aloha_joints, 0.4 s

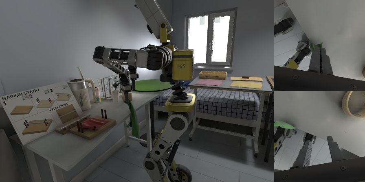R joints 98 46 -110 125 -94 75 49, 345 -156 905, 0 0 -100, 50 -87 0, 37. L joints 98 6 -120 103 92 -60 -40, 345 -15 845, 0 0 -100, 71 -71 0, 2. Torso joints 411. Base. Camera -188 1001 1240, 39 -88 -28, -92 -38 -7
[1.718, 0.100, -2.097, 1.802, 1.611, -1.043, -0.704, 0.02, 1.714, 0.805, -1.922, 2.182, -1.634, 1.312, 0.850, 0.33, 0.411, 0.000, 0.000, 0.000]

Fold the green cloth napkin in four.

[1.653, 0.123, -2.124, 1.519, 1.635, -0.999, -0.985, 0.01, 1.718, 0.805, -1.920, 2.182, -1.629, 1.315, 0.849, 0.33, 0.409, 0.000, 0.000, 0.000]
